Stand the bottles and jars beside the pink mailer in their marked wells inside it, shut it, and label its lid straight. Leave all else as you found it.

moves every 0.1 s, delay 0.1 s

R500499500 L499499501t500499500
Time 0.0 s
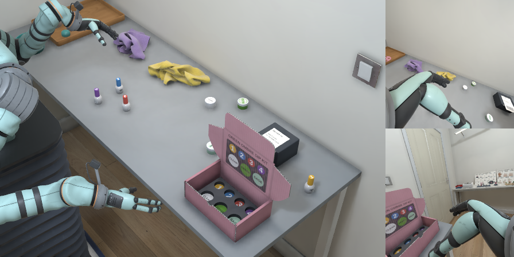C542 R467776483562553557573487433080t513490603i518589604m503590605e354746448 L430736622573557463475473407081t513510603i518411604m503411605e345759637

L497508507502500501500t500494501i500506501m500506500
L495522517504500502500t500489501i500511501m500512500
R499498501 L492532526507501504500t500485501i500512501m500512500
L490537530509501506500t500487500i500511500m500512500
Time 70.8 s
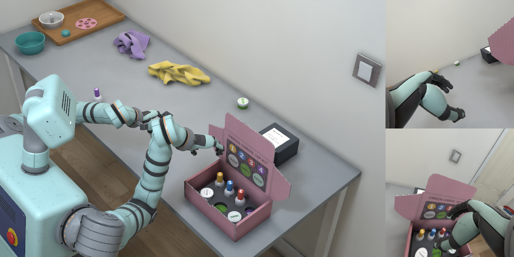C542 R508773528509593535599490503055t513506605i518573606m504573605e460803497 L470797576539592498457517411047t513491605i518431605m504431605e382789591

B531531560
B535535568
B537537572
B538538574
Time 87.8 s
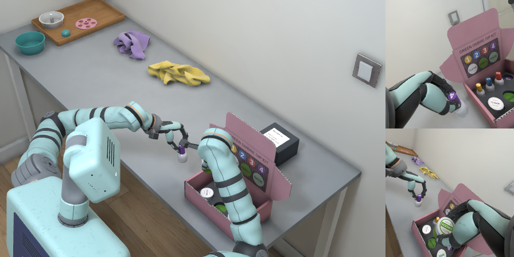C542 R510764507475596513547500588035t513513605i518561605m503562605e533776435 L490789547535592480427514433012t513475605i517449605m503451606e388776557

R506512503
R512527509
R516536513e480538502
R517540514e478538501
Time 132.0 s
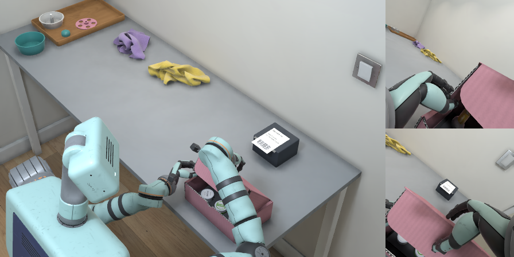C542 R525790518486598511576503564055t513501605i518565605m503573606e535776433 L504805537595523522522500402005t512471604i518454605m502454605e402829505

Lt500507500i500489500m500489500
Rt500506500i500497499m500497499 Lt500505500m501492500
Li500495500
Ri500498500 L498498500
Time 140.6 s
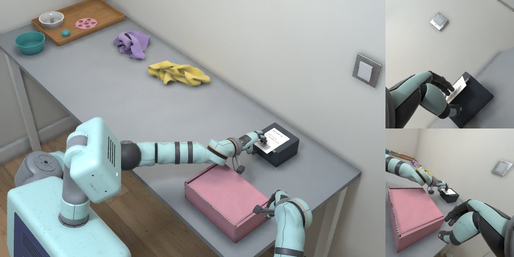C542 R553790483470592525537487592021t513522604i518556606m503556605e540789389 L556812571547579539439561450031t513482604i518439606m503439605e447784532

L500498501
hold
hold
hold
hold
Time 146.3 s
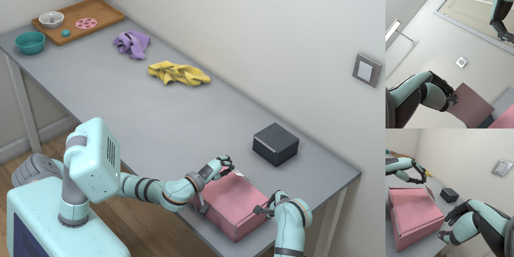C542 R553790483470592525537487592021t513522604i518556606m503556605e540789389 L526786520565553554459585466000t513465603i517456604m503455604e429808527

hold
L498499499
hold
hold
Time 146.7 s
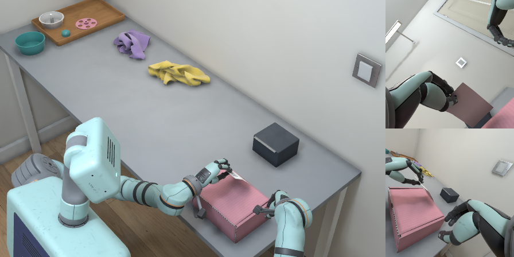C542 R553790483470592525537487592021t513522604i518556606m503556605e540789389 L525787518565553554459585466000t513465603i517456604m503455604e429810526

hold
hold
hold
L500499501
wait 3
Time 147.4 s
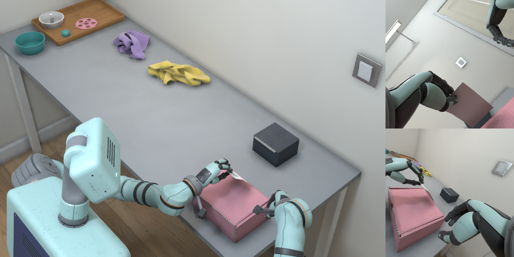C542 R553790483470592525537487592021t513522604i518556606m503556605e540789389 L525787518565553554459585466000t513465603i517456604m503455604e429810526

L499502500
L499506500
L497507500
L496506499501500500500
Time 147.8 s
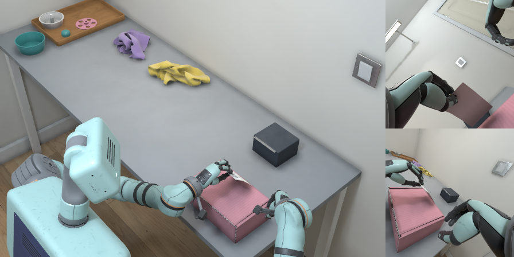C542 R553790483470592525537487592021t513522604i518556606m503556605e540789389 L525789518565553554459585466000t513465603i517456604m503455604e428810526

L495506497
L493505495
L492505494e496502500
R497499502 L492507494
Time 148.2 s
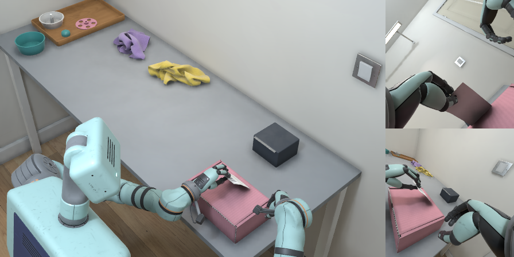C542 R553790483470592525537487592021t513522604i518556606m503556605e540789389 L524792517565553555459585467000t513465603i517456604m503455604e426812525

R489504514 L492509495
R481508528 L492509495
R477511539499498499500 L493509496
R476512544497496499500 L494511496
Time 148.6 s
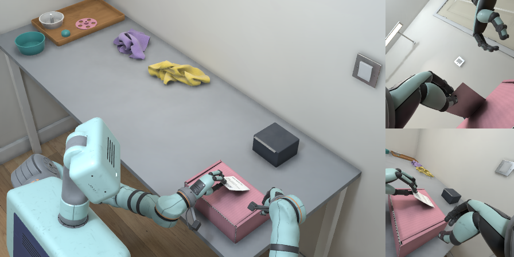C542 R549792490469592525537487592021t513522604i518556606m503556605e539791394 L521796514565553555459585467000t513465603i517456604m503455604e423814524

R476512546497496500500e492504547 L495511496
R476512546497496499500 L495511497
R478513544497495499500 L496509498
R480512540497495499500 L497506498
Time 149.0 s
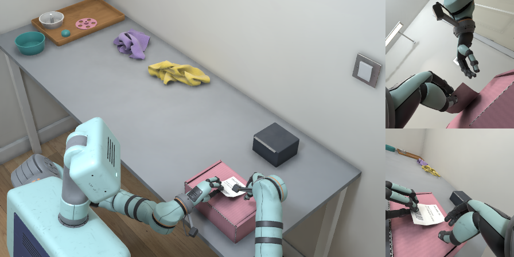C542 R539799509468593519531492595021t513522604i518556606m503556605e536792413 L519802513565553555459585467000t513465603i517456604m503455604e421816523

R484509529498497499500 L498503498
R490506518499499499500
R495504509 L499499499
R498502503
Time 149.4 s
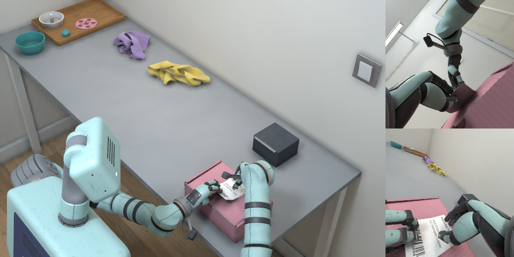C542 R532804523468594513526495596021t513522604i518556606m503556605e532790426 L518804512565553555459585467000t513465603i517456604m503455604e420817522

R498500501
hold
Lm501503498
hold
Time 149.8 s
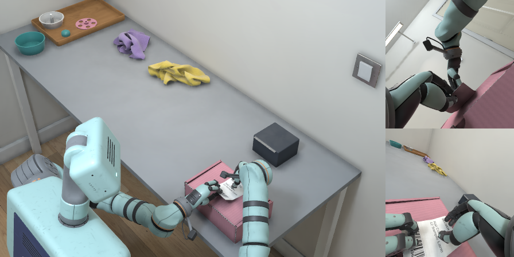C542 R532805524468594513526495596021t513522604i518556606m503556605e532791427 L518804512565553555459585467000t513465603i517456604m503455604e420817522

hold
hold
hold
hold
L500499499
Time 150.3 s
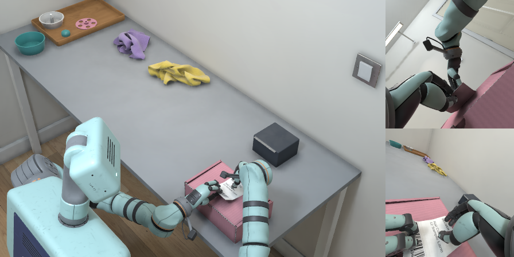C542 R532805524468594513526495596021t513522604i518556606m503556605e532791427 L518804512565553555459585467000t513465603i517456604m504456604e420817522

hold
L499498499
hold
R500501499 Lt500497499i500503499m500501499
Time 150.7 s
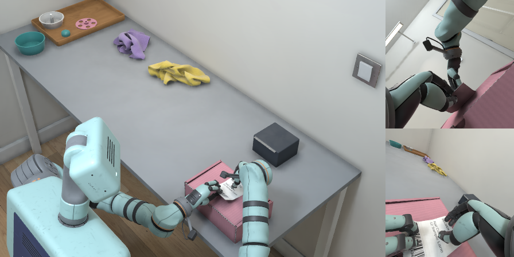C542 R532805524469594513526495596021t513522604i518556606m503556605e532791427 L518804512565553555459585467000t513465603i517456604m504456604e420817522

R500504498500499500500 L500498500t499500500i500501500m500500501
R500506498 L501497500498500502500t500501500i500499500m500499500e504497502
R499505499 L501496500496500505500t500502500i500498500m500498500e505497501
R499503499 L501496500494500507500t500502500i500497500m500497500
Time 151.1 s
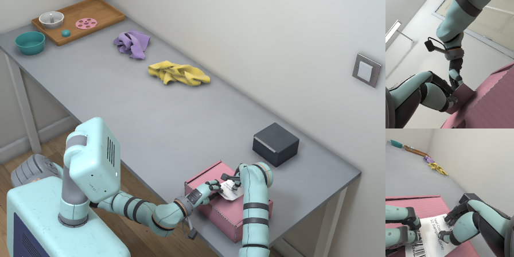C542 R532807523468594513525495597021t513522604i518556606m503556605e531792426 L518804513564555554457583465000t512466603i518455605m504455604e420817523

R499502499 L501496501493500508500t500503500i500496500m500497500
R499502499m500501500 L502496502494500508500t500507500i500494500m500494500
L502496502494500508500t500509501i500494501m500495501
L502497502493500508500t501509501m500495501
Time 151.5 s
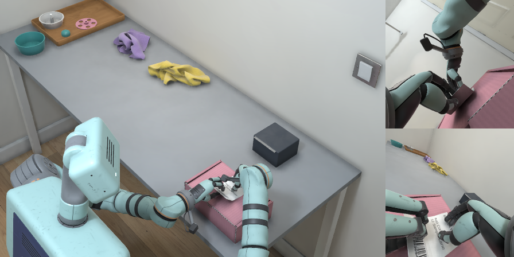C542 R532808523469594514525495597021t513522604i518556606m503556604e531792426 L519803513556567548448574457008t512471603i518450604m504450604e423817521

Rm500501501 L502498502493500508500t501507501
L502497502494500508500t501505501i500499500e509497497
L502497501494500507500
Rm500502502 L501498501493500508500
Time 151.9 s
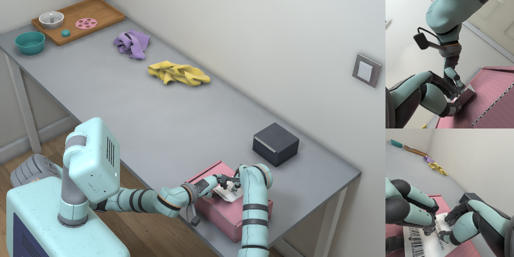C542 R532808523469594514525495597021t513522604i518556606m504556604e531792426 L520803514548578540439562451020t513479604i518447605m504447605e426816518

L500499501493500508500t500499500e509497495
R499501499500500501500 L500499500495500506500t500498500e508495502
L498498498t500497500
L496498497e501498504
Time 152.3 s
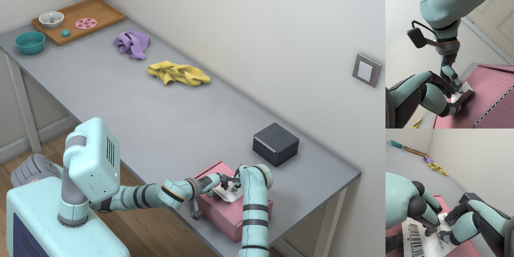C542 R532808523468594514525494597021t513522604i518556606m504556605e531792426 L520803514539586533434552446019t513479605i518447605m504446605e430815517

Rm499503502 L495497496t500498500
L494497496t501498500
Rm499504503 L494497495
L495497495
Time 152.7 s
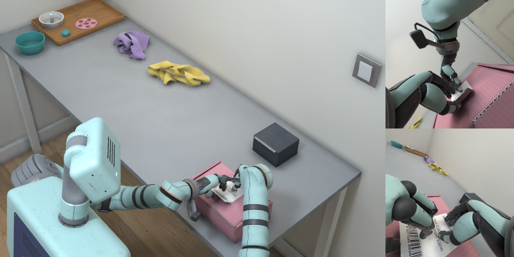C542 R532808523468594514525494597021t513522604i518556606m504555604e531792426 L519804513539586533434552446017t513476605i518447605m504446605e429815517

Rm499505503 L496497496
R500502500m499506503 Lt499499499
Rm499506502
Rm499507502 Lt499500500
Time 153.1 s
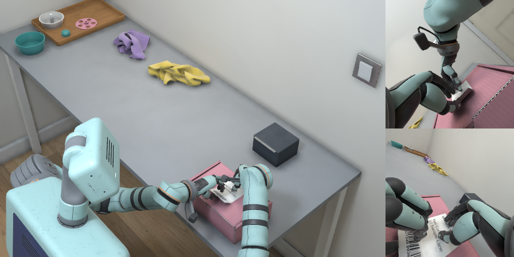C542 R532807523468594514525494597020t513522604i518556606m503554605e531792426 L517803511539586533434552446016t513475604i518447605m504446605e429816516

hold
Rm499508503
hold
Rm499509503
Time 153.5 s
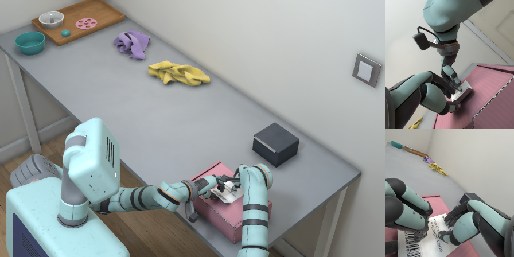C542 R532807523468594514525494597020t513522604i518556606m503554605e531792426 L517803511539586533434552446016t513475605i518447605m504446605e429816516

hold
Rm499510503 L500499501
hold
Rm500510503
Rm500511503
hold
R499501500 L498499500t500502500i500497500m500497500
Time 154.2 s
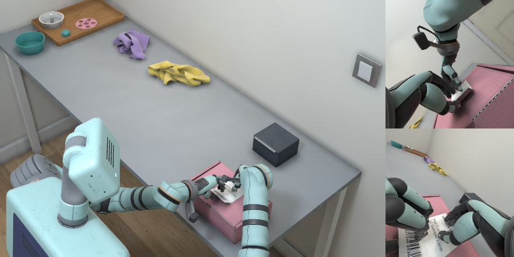C542 R532807523468594514525494597021t513522604i518556606m504556605e531792426 L518803512539586533434552446016t513475605i518447605m504446605e429816516

R497497499500500500500m499510503 L491495503t500508500i500492500m500492500
R495493497m499509503 L484491508t500513500i500486500m500487500
R492493494 L479489513t500517500i500483500m500483500
R488493491m500496499 L477489517e484500513
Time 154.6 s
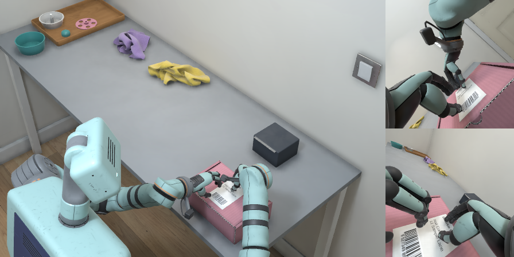C542 R531806522468594514525494597026t513522604i518556606m503565608e531792425 L513801514539586533434551446034t512484605i518437605m504437605e427817517

R486496489m500492498 L476490525e480498519
R486498488m500492498 L474491532e474497522
R488501490500500500500 L474492536e471495524
R490503492 L474492537e470493524
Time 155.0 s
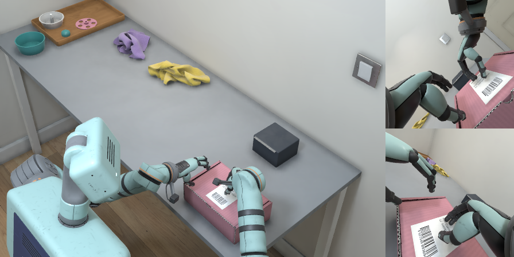C542 R525805518468594514526494596023t513522604i518556606m503558606e532794421 L502797526540586533434552446054t512494605i518427605m504427605e418817524

R493504494 L474492537e468492523
R496503497 L475493535e468490521
R498502498 L479494529e472490517
L484494522e479492512
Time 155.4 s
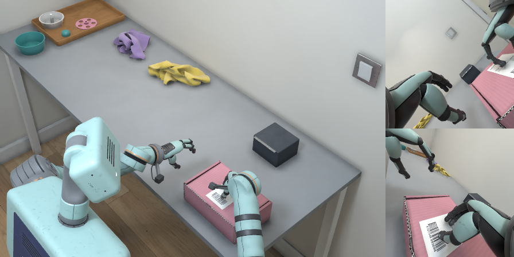C542 R523807516468594514526494596022t513522604i518556606m503557606e532796419 L492795542540586533434552446055t512494605i518427605m504427605e403814534

L490496513e487494507
L495497506
Rm501499499
hold
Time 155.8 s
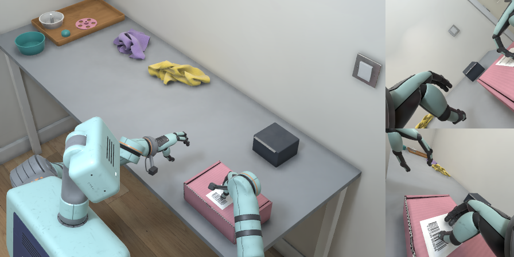C542 R523808516468594514525494597022t513522604i518556606m503557606e531796419 L488794547540586533434552446055t512494605i518427605m504427605e397811537

L500499499
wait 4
R500499499
L499498498
hold
hold
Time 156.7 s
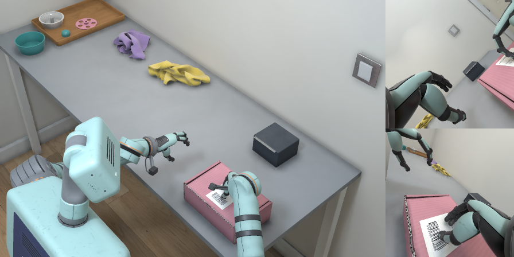C542 R523808516468594514525494597021t513522604i518556606m504556605e531796419 L488794547539586533434552446055t512494605i518427605m504427605e397811537

hold
hold
R499500499499500500500
hold
R500501499m499501501
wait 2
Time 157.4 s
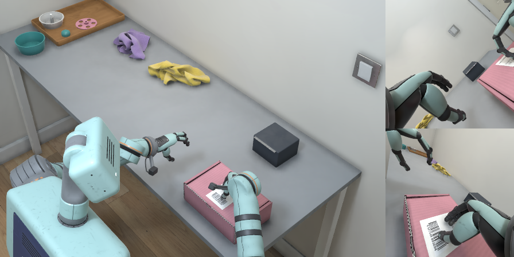C542 R523808516468594513525495597021t513522604i518556606m504556604e531796419 L488794547539586533434552446055t512494605i518427605m504427605e397811537

R500502498501500499500 L500499500
R500502498503500499500
R500502498506500499500
R500501498507500498500m499501502
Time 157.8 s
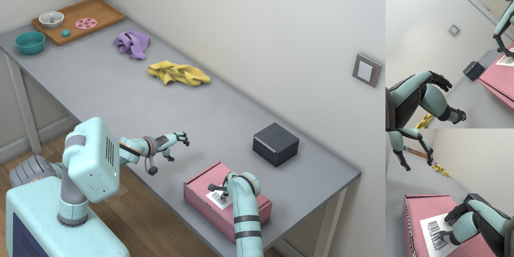C542 R523808516469594516525492596021t513522604i518556606m504556605e531797418 L488794547539586533434552446055t512494605i518427605m504427605e397811537

R500500498506501498500
R499500499505500499500m500501501
R499500499503500499500t498500500
hold
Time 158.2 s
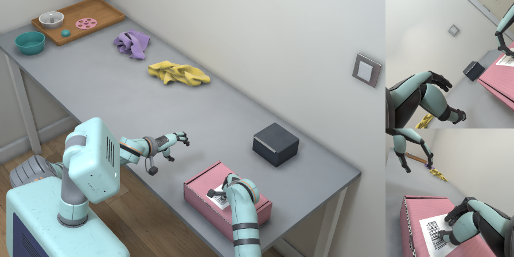C542 R523808516471593524525483595022t514522604i518556606m503557606e530801415 L488794547539586533434552446055t512494605i518427605m504427605e397811537

R499501500501500500500m500500499
hold
hold
hold
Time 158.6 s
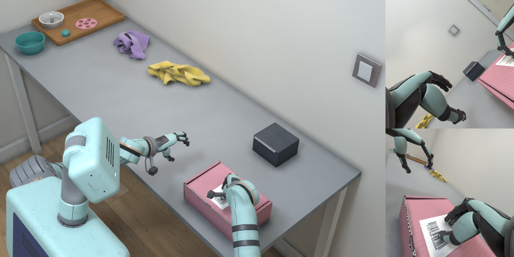C542 R523808516472592526525481595022t514522604i518556606m503557605e529801415 L488794547539586533434552446055t512494605i518427605m504427605e397811537

R500490499t497494501i500506500m500505500
R501479497t497487500i500512500m500511500
R504473490500501500500t499483500i500516500m500516500
R508473481500501501500t501486500i500514500m500514500
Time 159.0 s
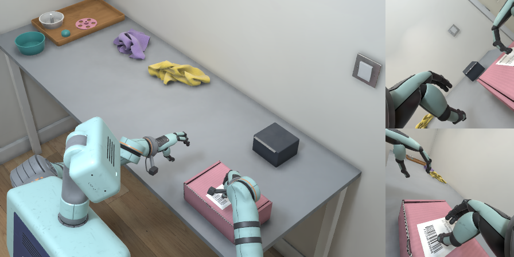C542 R524802515472592526526482595037t511514605i518564606m503564605e531799415 L488794547539586533434551446055t512494605i518427605m504427605e397811537

R514478469499502501500
R520483460499503502500
R522485456499504502500e509494463
R523485455499504502500
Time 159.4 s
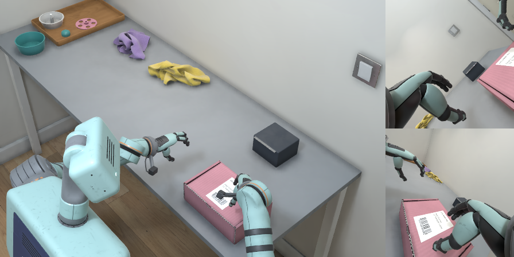C542 R531794501471592526530483594059t512503605i518575606m503575605e537794405 L488794547540586533434552446055t512494605i518427605m504427605e397811537

R522486455498503502500
R522487457498503502500
R518489464499503501500
R513491472499502501500e500494478
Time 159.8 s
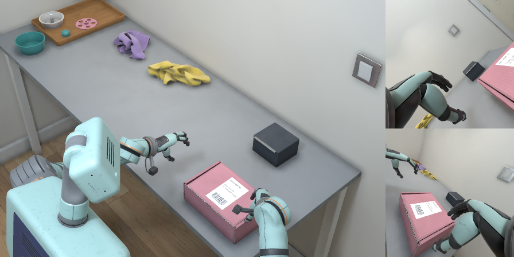C542 R541788482470592526535485592059t512503605i518575606m503575605e540789387 L488794547539586533434552446055t512494605i518427605m504427605e397811537

R508494483
R504497492
R501498497
hold
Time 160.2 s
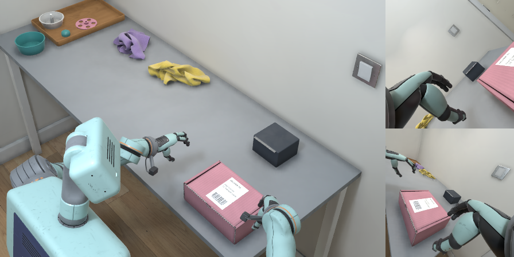C542 R544787476470592526537486592059t512503605i518575606m503575605e539788380 L488794547539586533434552446055t512494605i518427605m504427605e397811537

R499498499
hold
hold
hold
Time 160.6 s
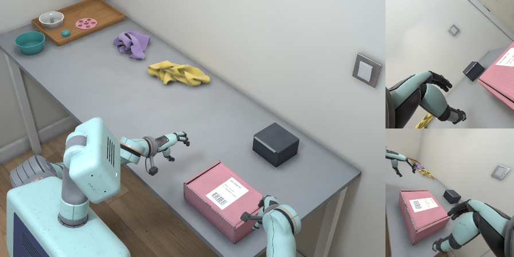C542 R544787476470592526537486592059t512503605i518575606m503575605e539787380 L488794547539586533434552446055t512494605i518427605m504427605e397811537

hold
hold
hold
hold
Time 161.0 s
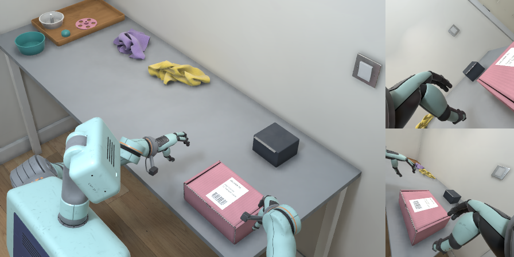C542 R544787476470592526537486592059t512503605i518575606m503575605e540787380 L488794547539586533434552446055t512494605i518427605m504427605e397811537

done
